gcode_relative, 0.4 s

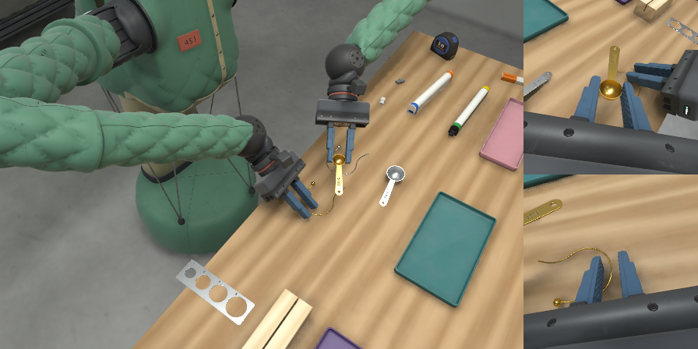R 676 -190 15, 79 9 -60, 11 -99 0, 20. L 669 -84 88, 50 -68 -54, -81 -59 0, 27. Camera 933 -642 782, -40 47 -79, 75 66 1

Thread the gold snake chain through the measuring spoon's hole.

T1 G91 G1 X0.0 Y-0.1 Z0.0 A0.1 B-0.3 C0.0 S0.4
T2 G91 G1 X0.0 Y-0.1 Z0.0 A0.0 B0.0 C0.0 S0.0
